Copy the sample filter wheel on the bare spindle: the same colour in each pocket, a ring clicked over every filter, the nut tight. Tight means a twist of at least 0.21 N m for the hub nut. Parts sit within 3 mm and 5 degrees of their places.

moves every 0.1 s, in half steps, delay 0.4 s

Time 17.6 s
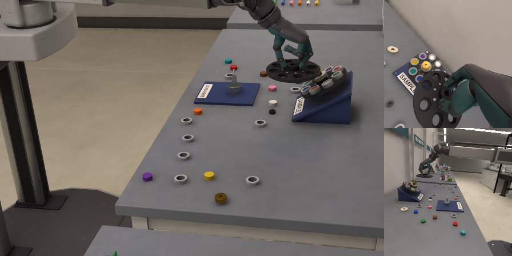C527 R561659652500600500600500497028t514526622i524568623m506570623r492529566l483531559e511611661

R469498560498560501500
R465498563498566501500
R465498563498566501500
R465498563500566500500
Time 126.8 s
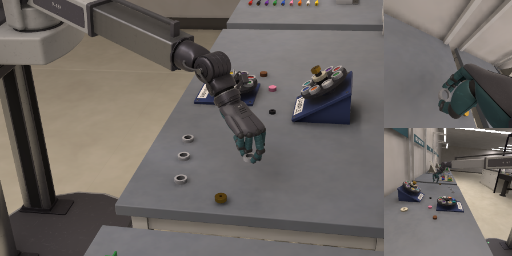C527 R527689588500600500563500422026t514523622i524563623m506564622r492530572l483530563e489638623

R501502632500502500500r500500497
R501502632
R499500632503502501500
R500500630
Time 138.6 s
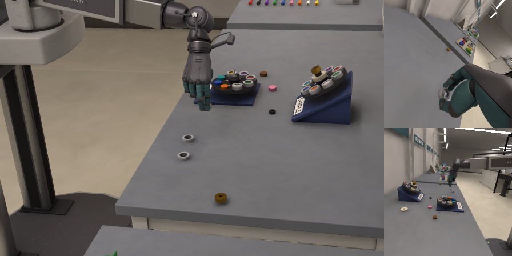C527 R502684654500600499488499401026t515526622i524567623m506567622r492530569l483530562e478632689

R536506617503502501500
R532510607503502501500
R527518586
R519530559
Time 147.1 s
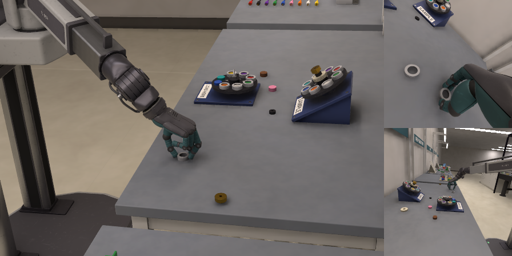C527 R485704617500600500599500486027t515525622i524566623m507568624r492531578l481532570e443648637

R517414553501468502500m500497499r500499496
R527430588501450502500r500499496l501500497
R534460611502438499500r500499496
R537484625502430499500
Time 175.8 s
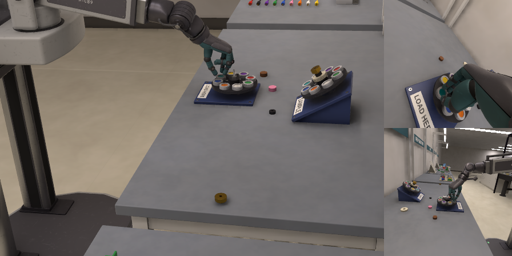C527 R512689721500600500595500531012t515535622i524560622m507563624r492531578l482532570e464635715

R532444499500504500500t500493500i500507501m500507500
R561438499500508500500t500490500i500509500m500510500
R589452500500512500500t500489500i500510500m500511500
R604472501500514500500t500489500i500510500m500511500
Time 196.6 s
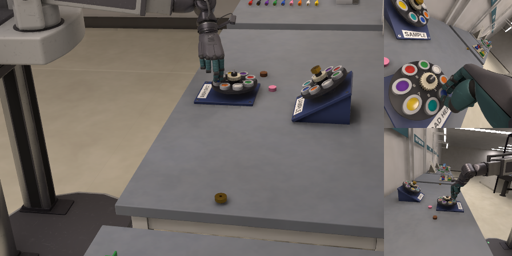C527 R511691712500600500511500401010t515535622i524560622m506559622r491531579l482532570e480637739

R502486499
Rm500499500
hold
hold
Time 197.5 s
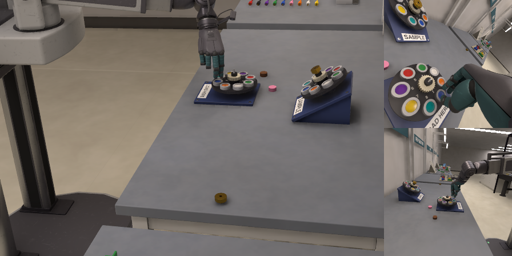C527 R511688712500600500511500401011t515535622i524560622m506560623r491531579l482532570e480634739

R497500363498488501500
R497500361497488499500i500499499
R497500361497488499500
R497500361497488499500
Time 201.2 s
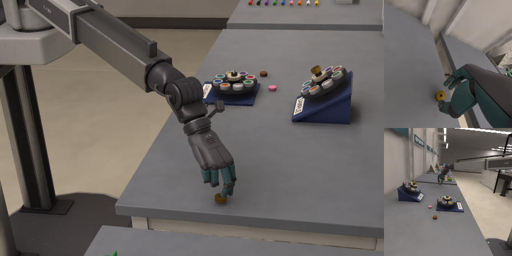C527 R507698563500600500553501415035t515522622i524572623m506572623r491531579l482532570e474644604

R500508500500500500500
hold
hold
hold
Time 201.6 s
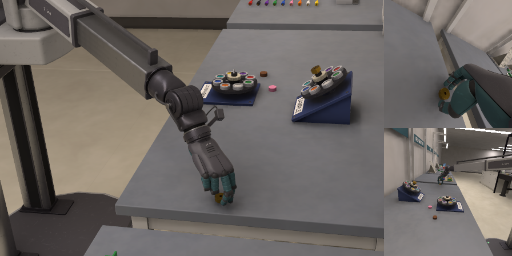C527 R507703563500600499554499416035t515522622i524572623m506572623r491531579l482532570e474649604

Rt500505500i500497500m500496500
Rt500506500i500495500m500494500
Rt500506500
Rt500505500i500495500m500494500
Rt500505500i500495500m500494500
Rt500502499i500499500m500499499
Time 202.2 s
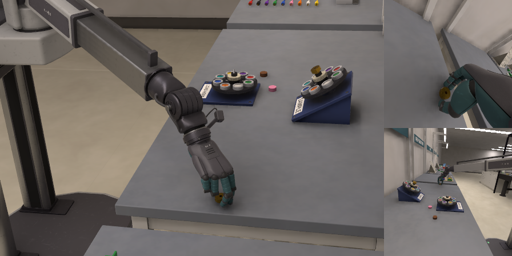C527 R507704563500600500553500415031t515524622i524571623m506570623r491531579l482532570e474650604

Rt501507497i499498499m500498498r500499498l501500499
R501500502t501508497m500497498r500499496l502499497
R501480502t501508498i499497499m500495499l502499496
R503448501i500496500r500499496l501499496
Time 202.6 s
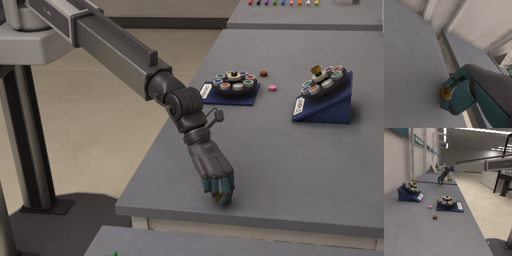C527 R507703563500600500553500415023t515528623i524567623m506565624r491531579l482532570e474650604

R503414514500494500500r500499496l501500497
R506390534500482500500r500499496l501500497
R509396565500464500500i499496499r500499496
R511420596500446500500r500499496l501500498
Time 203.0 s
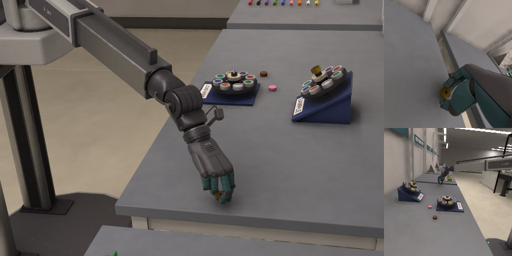C527 R507701563500600500553500415023t515529622i524567623m506566623r492530576l483531567e474648604

R514454621503434501500
R516480632503426501500
R517496636502422499500
R518500638502422499500t500507498r500500497l500501500
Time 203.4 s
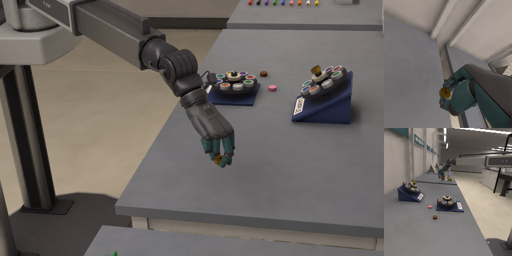C527 R508680572500600499568500427023t515528622i524567623m506566623r492529572l483531563e472631609

R519502640504422499500
R518502638504422501500
R518502638503422501500
R516500639503422501500
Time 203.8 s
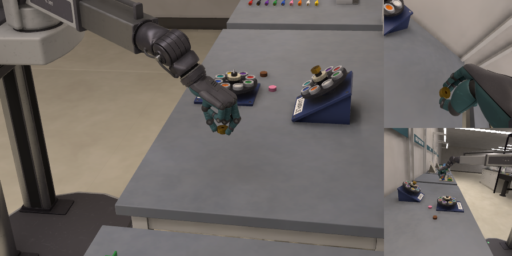C527 R511676600500600499596500471023t515528622i524567623m506566623r492529570l483531562e468625622

R516500639504422501500
R518502638504422501500
R518502638503424501500
R518502638503422501500
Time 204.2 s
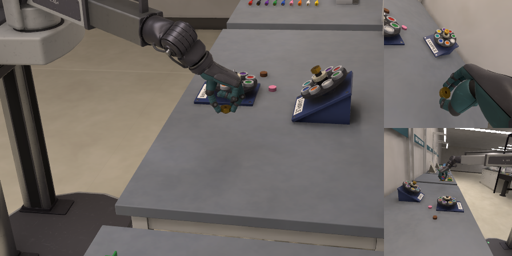C527 R514676629500600498596501526023t515528622i524567623m506565623r492529569l483531561e470625635

R518500638503422501500
R518502638504424501500
R519502640503422503500
R517502636503422503500
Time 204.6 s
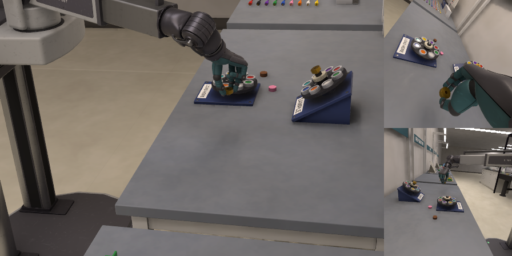C527 R517676658500600498568501574023t515528622i524567623m506565623r492529569l483531561e480625649

R517502630503428501500
R515508618503434501500
R512516598503446501500
R509524573503460501500
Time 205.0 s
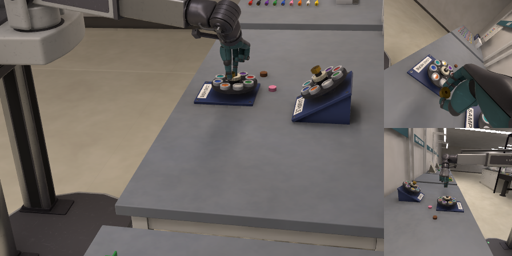C527 R521676687500600499517501598023t515528622i524567623m506565623r492529569l483531561e495625669

R506524545503474501500
R502512518
hold
hold
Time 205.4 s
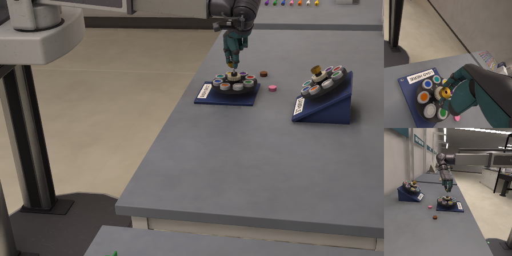C527 R523679710500600499474501597023t515528622i524567623m506565623r492529569l483531561e509627691

hold
R502500499
hold
R503500497
R504502492
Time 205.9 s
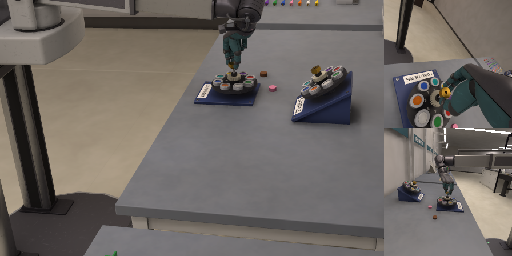C527 R524681714500600500466500594023t515528622i524567623m506565623r492529569l483531561e513629696

R504504494
R503508497
R502510499
R499512498
R499512498
R499508498
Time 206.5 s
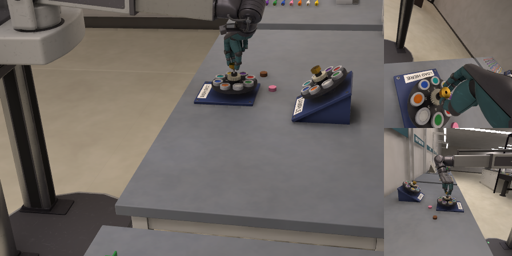C527 R524681714500600500467500594023t515528622i524567623m506565623r492529569l483531561e514630696

R501504497
hold
hold
R498504501498546501500
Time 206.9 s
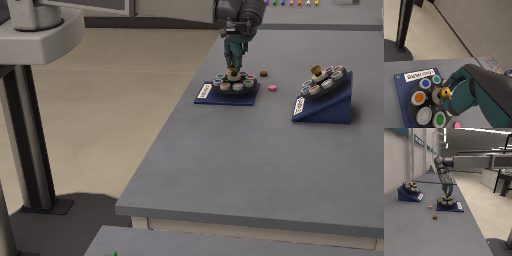C527 R524684714500600500466500594023t515528622i524567623m506566623r492529569l483531561e514632696

R497504503498594501500
R496502501499614498500
R498500501499616498500t503508499i500499500r500501498
R500500500499616498500
R500502500499618498500
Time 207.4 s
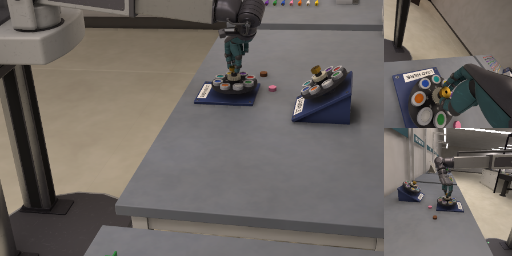C527 R524684714500600500478500598023t514528622i524567623m506565623r492529569l483531561e511632695

R498502501499618498500t505508498
R498502501499616498500
R500500500499612496500
R501500502499608496500
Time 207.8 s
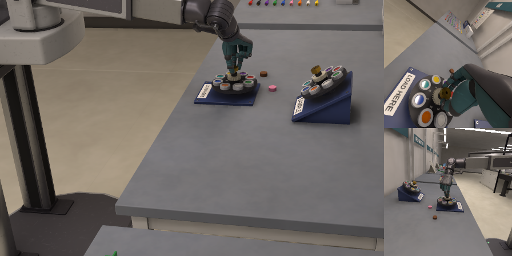C527 R524684714499600499557501582023t512527622i524566623m506565623r492530568l483531561e489632698

R501500502497606497500
R501500502497602499500
R503500501497604499500
R503500501497610499500i499496499m499495498
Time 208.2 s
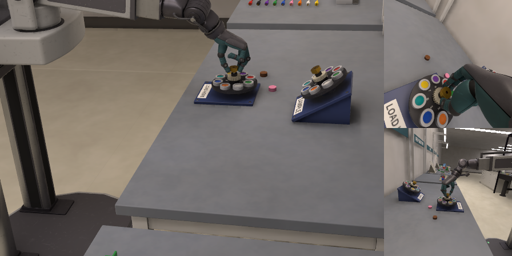C527 R524685713498600500599502513023t514528622i524567623m506566623r492530568l483531561e474631712

R503500501497616499500
R504500499497616499500
R504500499496618501500
R502500499499618503500
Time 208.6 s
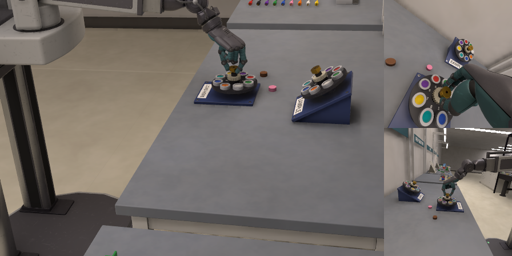C527 R523685714499600501581501441023t514529622i524567623m506566623r492530568l483531561e475631729

R502500499498618501500
R502500499498618501500
R503498497499590503500
R503498497501546504500
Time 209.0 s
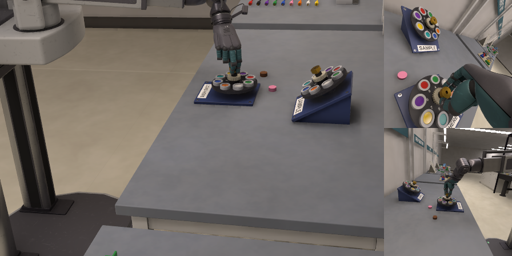C527 R523685714501600501510501401023t515528622i524567623m505565623r492530568l483531561e492632740

R501498497501514502500
hold
hold
Rt501505499i500499500m501497499
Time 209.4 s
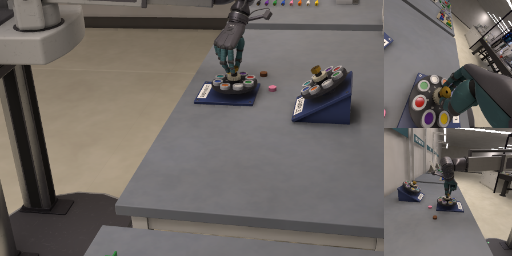C527 R524685714501600499437500422023t515528622i524567623m505565623r492530568l483531561e513633738

Rt501496502i500509501m501503501r499499505
Rt501483502i500517500m500512502r498506527l501502516
Rt500470501i498530497m499528502r495536551l496518536
Rt500468499i497524497m498533500r495569545l489549541
Rt500478498i498519496r497567523l490562523
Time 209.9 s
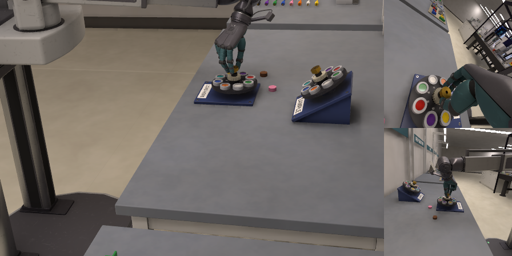C527 R524685714500600500433500426023t515528622i524567623m506565623r492530568l483531561e515633737

Rt500489498m499514498r500538503l493553502
Rt500495499m500507499r501513498l498526494
Rm500504499r501507498l500510495
R499502498500474500500t500502499i500497501m500498499r500501498l500497501
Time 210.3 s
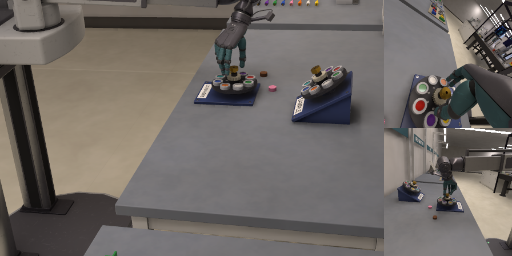C527 R524684714500600500433500426076t515502624i522594621m505590625r488561618l478548597e515632737

R499502496503430501500t500507499i500493502m500493499r500496499l500493503
R497500497503396501500t500510500i500490503m500490500r500491500l500494503
R499498498500386500500t500511500i500490502m500490500r500490500l500497502
R499498498499384498500t500511500i500491502m500489500r500489500l500496502
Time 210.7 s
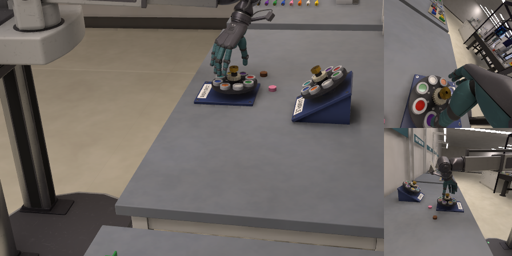C527 R524684714500600500433500426093t515490622i521603619m504605623r488602621l472599600e515632737

R499500498499382498500t500511500i500491501m500489500r500489500l500494502
R499500496501382497500t500510500i500490501m500489500r500489500l501492503
R501500497502382499500t500508500i500489500m500489500r500490500l501491503
R501500497501386497500t500506500i500489500m500489500r500489500l500492502
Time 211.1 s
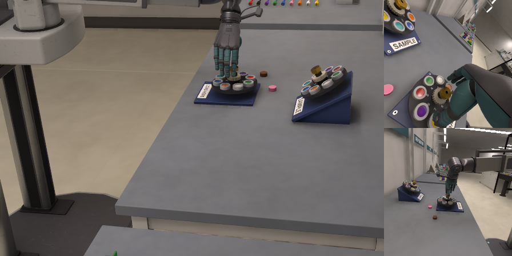C527 R524685714499600501490501400079t515500622i521593622m504595623r488595620l472593603e498632741

R501498496501392497500t500506500i500491500m500495500r500495500l500492502
R501498496501398497500t500506500i500497500m500495500r500495500l500496501
R501498497503398497500t500507500i500498500l500497501
R501500497504398499500t500499500i500497500l500497500
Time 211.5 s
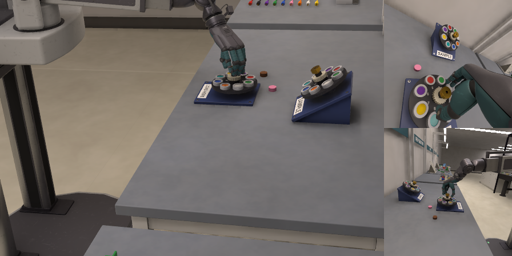C527 R524685714498600501569502427054t515512622i521581623m504581623r488581620l472585606e478631733

R503500497504392499500t500496500i500499500l500499500
R503500497504386499500t500499500l500499500
R503498497504384499500t500504500
R504498499504384501500t500506499i499498499m500499499l500499500
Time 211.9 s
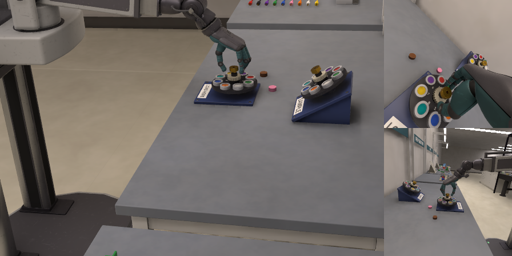C527 R523685714499600499600501496039t515519622i521574623m504574623r488574620l472578607e472631717

R502500499503384501500t500502500i499500500m500499500
R501500497503382501500t500501500
R501500497503382503500t500501500i500501500m500501500
R502498499503388503500
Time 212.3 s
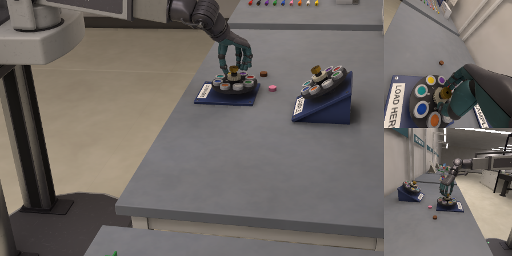C527 R524684714500600499572501569039t515519622i521572623m504573623r488573620l472576607e483632700

R502498499501426504500
R502500499501468502500
hold
R499500498
